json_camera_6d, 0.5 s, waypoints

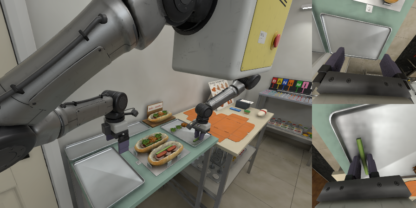R 266 200 898, -4 93 35, -67 -29 68, 20. L -154 151 575, -4 93 36, 67 29 -69, 94. Camera 514, 4 -93 -35
{"right": {"position": [0.266, 0.200, 0.898], "rotation": [-0.738, 0.208, -0.641, -0.673, -0.289, 0.681], "gripper": 0.020}, "left": {"position": [-0.154, 0.151, 0.575], "rotation": [0.746, -0.213, 0.632, 0.666, 0.288, -0.688], "gripper": 0.094}}

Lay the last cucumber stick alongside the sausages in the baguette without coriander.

{"right": {"position": [0.266, 0.200, 0.897], "rotation": [-0.739, 0.209, -0.641, -0.673, -0.289, 0.681], "gripper": 0.016}, "left": {"position": [-0.154, 0.151, 0.575], "rotation": [0.745, -0.211, 0.633, 0.666, 0.288, -0.688], "gripper": 0.094}}
